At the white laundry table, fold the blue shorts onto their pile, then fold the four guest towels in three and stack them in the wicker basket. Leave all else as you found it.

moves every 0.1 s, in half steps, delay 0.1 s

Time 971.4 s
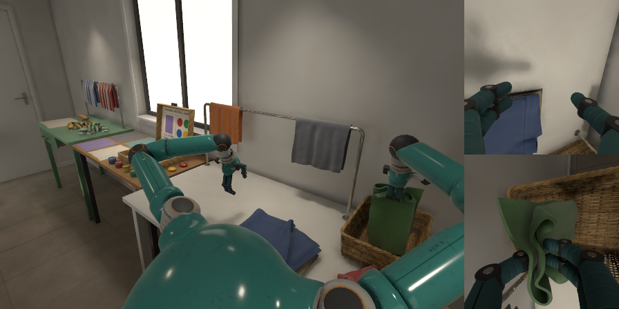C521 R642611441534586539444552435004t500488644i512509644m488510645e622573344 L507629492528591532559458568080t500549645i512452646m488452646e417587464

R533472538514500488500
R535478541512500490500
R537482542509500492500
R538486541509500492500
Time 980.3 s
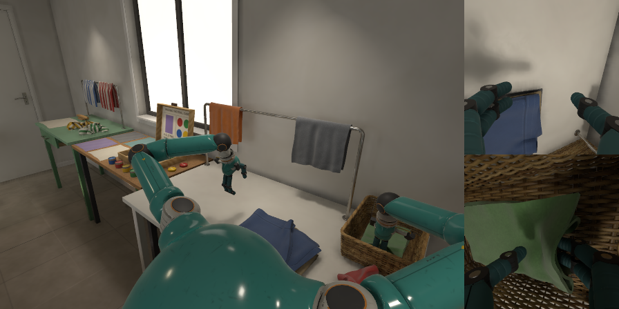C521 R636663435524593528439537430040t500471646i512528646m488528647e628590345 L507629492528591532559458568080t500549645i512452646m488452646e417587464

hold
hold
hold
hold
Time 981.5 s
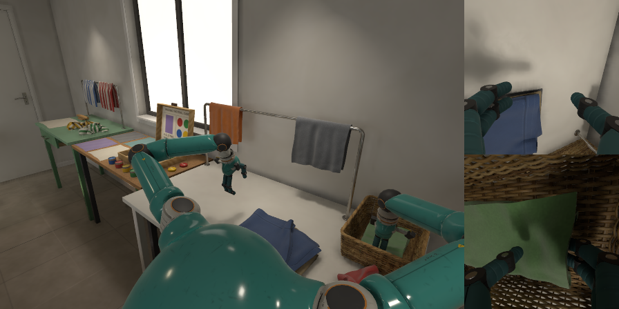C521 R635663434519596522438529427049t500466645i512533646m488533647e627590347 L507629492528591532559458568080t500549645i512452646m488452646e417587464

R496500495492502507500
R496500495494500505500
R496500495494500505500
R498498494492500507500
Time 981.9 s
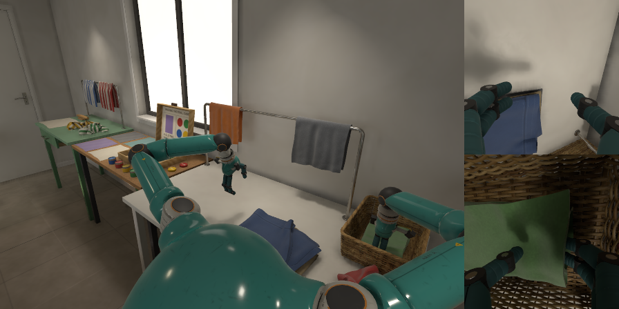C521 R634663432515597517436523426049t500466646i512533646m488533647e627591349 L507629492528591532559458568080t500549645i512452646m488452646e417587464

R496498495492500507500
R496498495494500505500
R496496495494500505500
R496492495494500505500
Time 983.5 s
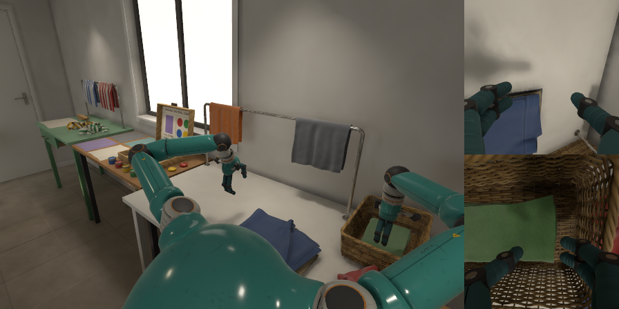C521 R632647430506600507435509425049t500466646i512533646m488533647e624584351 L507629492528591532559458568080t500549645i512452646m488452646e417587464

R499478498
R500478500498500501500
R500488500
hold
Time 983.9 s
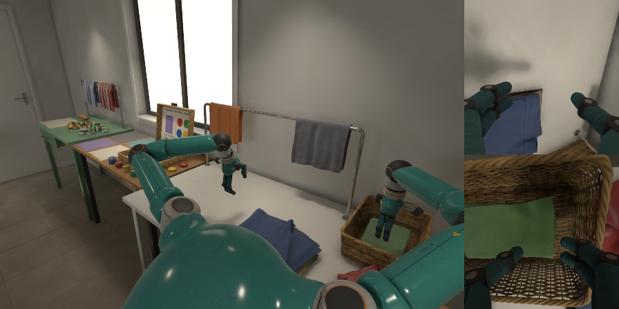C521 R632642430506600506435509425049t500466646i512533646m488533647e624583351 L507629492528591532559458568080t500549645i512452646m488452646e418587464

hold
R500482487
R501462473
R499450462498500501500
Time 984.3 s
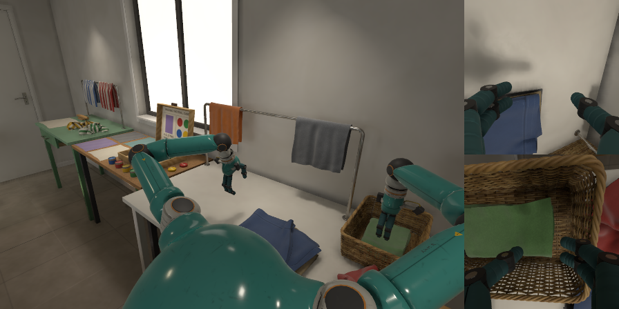C521 R632639428506600506435509425049t500466646i512533646m488533647e624582350 L507629492528591532559458568080t500549645i512452646m488452646e418587464

R495452454
R490460445498500501500
R488470437e506482442
R484478429497500503500e503484436
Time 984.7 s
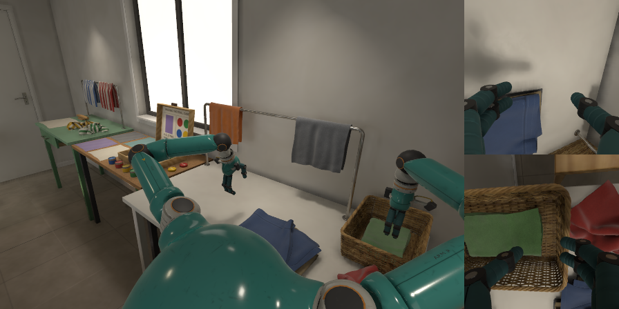C521 R630630417505600506435508425049t500466645i512533646m488533647e625578341 L507629492528591532559458568080t500549645i512452646m488452646e417587464

R481482426
R476484423497500503500
R473486423
R473490423
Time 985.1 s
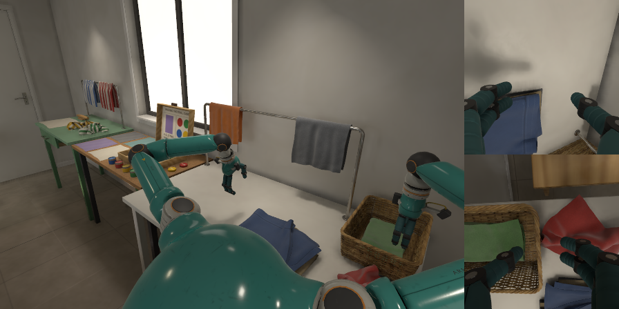C521 R626626400504600504435506425049t500466645i512533646m488533647e626576325 L507629492528591532559458568080t500549645i512452646m488452646e417587464

R473494426497500503500
R474496436
R478498447
R487500469e493498474
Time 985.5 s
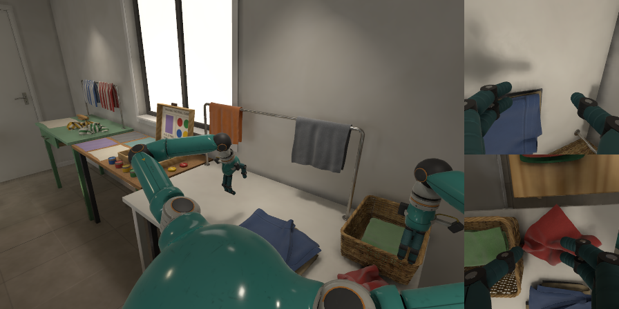C521 R620624385503600504435505425049t500466645i512533646m488533647e625578311 L507629492528591532559458568080t500549645i512452646m488452646e417587464

hold
R500500500
hold
hold
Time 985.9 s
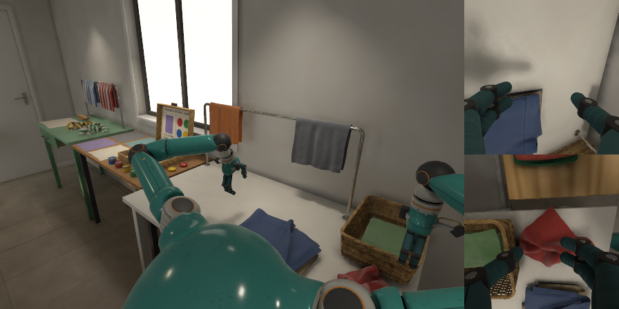C521 R619625382503600503435504424049t500466645i512533646m488533647e624578307 L507629492528591532559458568080t500549645i512452646m488452646e417587464

R499502498498506501500
R499504498498514501500
R499508498500518500500
R497508497500520500500
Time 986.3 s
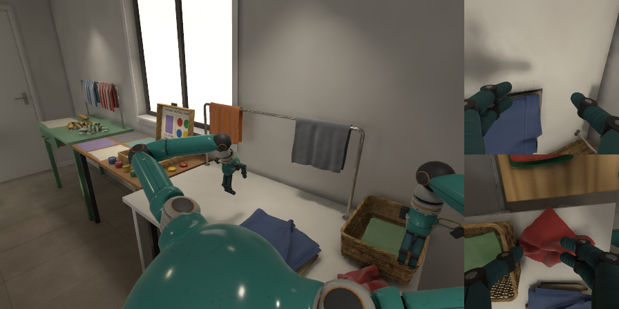C521 R619625382502600502430503429049t500466646i512533646m488533647e624578307 L507629492528591532559458568080t500549645i512452646m488452646e417587464

R498508494500522500500
R499510496500524500500t500501500m500499500
R497512497501526502500i500499500
R496510495500528503500
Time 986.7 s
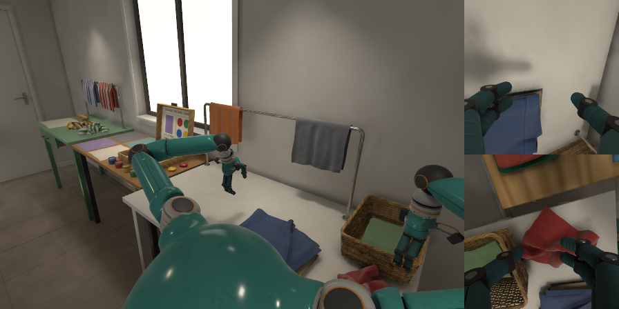C521 R618627381503600502418503442049t500466646i512533646m488532647e624578306 L507629492528591532559458568080t500549645i512452646m488452646e417587464

R498510494498530501500
R498512494500530500500t500501500
R496512495501532502500i500499500
R496512495501532502500
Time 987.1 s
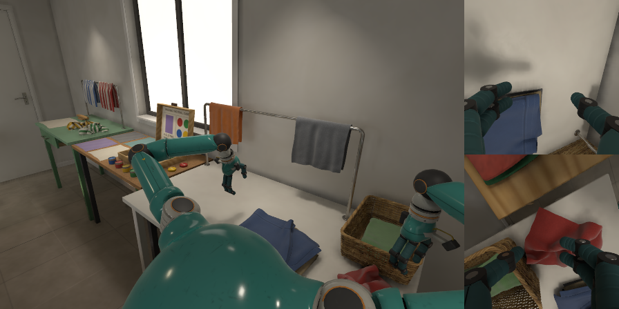C521 R617630380502600501407503463048t500467646i512532646m488532647e624579305 L507629492528591532559458568080t500549645i512452646m488452646e417587464

R496514495500532500500m500499500
R498514494498534501500t500501500
R498512494500534503500i500499500e496496493
R498512494501534502500
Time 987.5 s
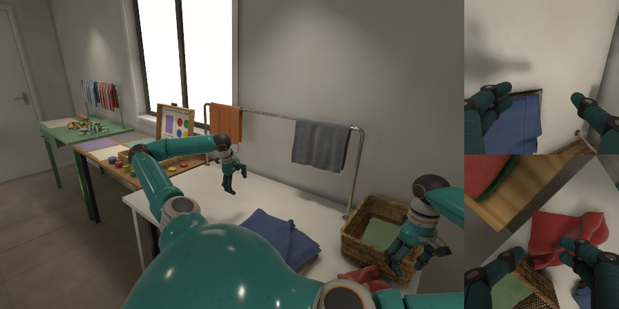C521 R617633379501600500401501488046t500468646i512532646m488531647e624580304 L507629492528591532559458568080t500549645i512452646m488452646e417587464

R496512495500532500500
R496512495498532501500t500501500
R496512495501532502500i500499500m500499500
R498512494501532502500
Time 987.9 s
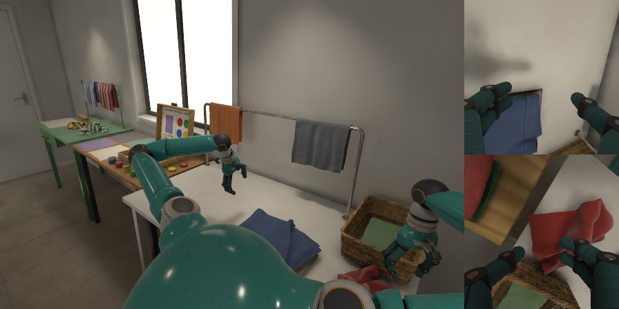C521 R616635378501600500401501513045t500469646i512531647m488531647e624580303 L507629492528591532559458568080t500549645i512452646m488452646e417587464

R498512494500532500500
R496512495498530501500t500501500
R496512495500530503500i500499500m500499500
R498512494501530502500
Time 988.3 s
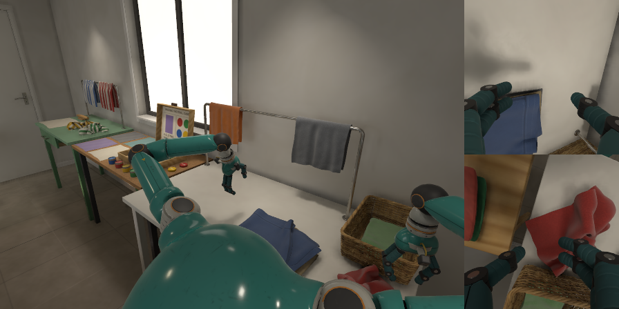C521 R615638377500600500407500536044t500469646i512530647m488530647e624581302 L507629492528591532559458568080t500549645i512452646m488452646e417587464

R498510494500526500500
R497510497500524500500m500499500
R497510497500524500500
R499508496501522502500
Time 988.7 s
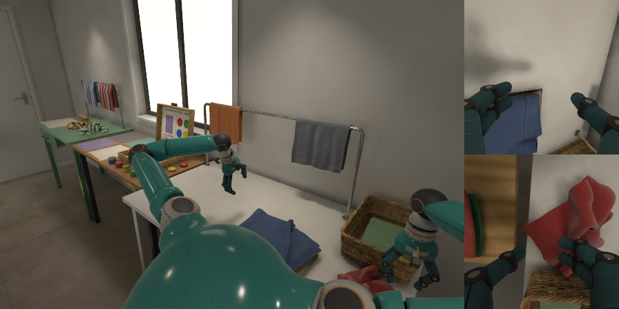C521 R615640376500600500416500554043t500470646i512530647m488530647e624581301 L507629492528591532559458568080t500549645i512452646m488452646e417587464

R497506497501518502500
R497506497498516501500
hold
R500500500500502500500
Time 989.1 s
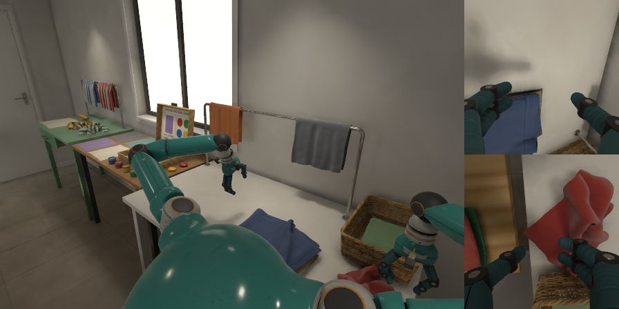C521 R614642375499600500424500565042t500470646i512530647m488529647e624582301 L507629492528591532559458568080t500549645i512452646m488452646e417587464

hold
R500500500
R500504500
R503516503
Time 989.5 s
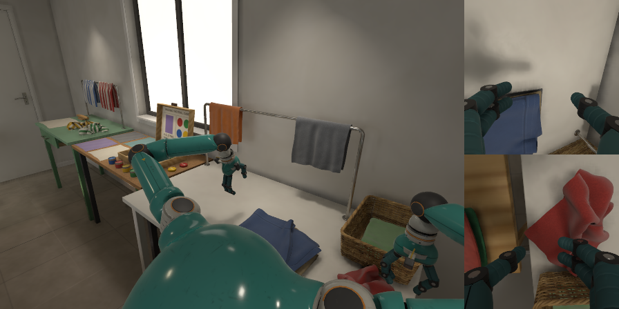C521 R614642375499600500424500565042t500470646i512530647m488529647e624582300 L507629492528591532559458568080t500549645i512452646m488452646e417587464

R504532505
R505546506
R505554506e503500510
R504560505e505504512
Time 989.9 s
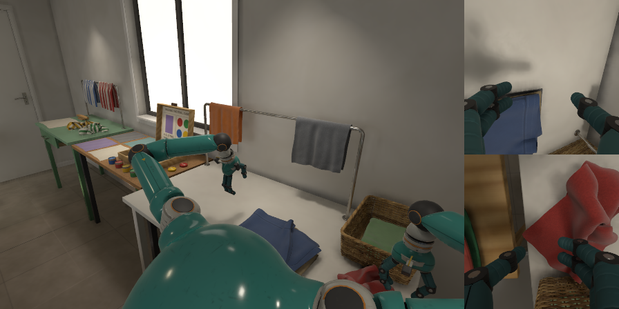C521 R615650376499600500424500565042t500470646i512530647m488529647e625583302 L507629492528591532559458568080t500549645i512452646m488452646e417587464

R501560504502500499500
R500560503
R500556500
R500550500
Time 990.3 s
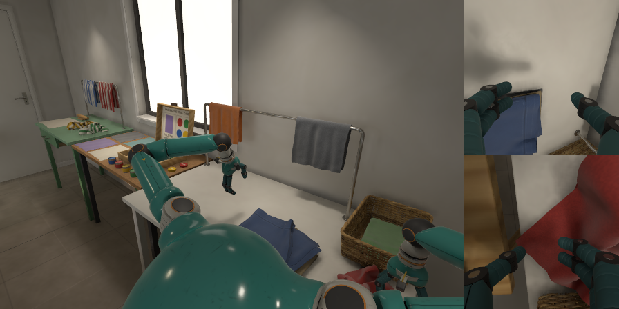C521 R615663377500600500424500565042t500470646i512530647m488529647e626585304 L507629492528591532559458568080t500549645i512452646m488452646e417587464

R500540500
R500522500
hold
hold
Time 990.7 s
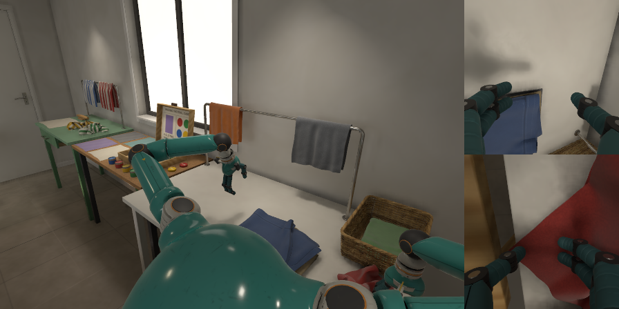C521 R615670377500600500424500565042t500470646i512530647m488529647e627587306 L507629492528591532559458568080t500549645i512452646m488452646e418587464

hold
R500502500
R500504500
R500506500
R500506500
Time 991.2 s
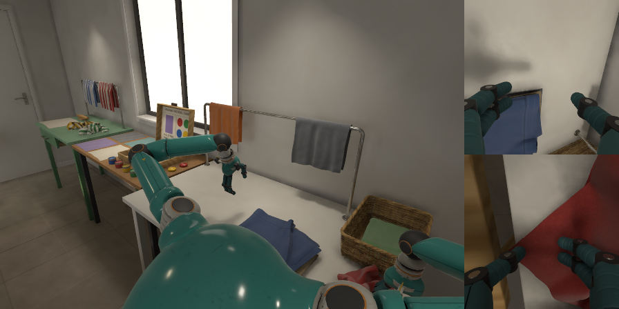C521 R615670377500600500424500565042t500470646i512530646m488529647e627587306 L507629492528591532559458568080t500549645i512452646m488452646e417587464

R500506500
hold
Rt500504499i500497500m500497500
Rt500514496i500490498m500490498
Rt500524492i500483495m500482495
R502506499499500498500t500524492i500481495m500481495
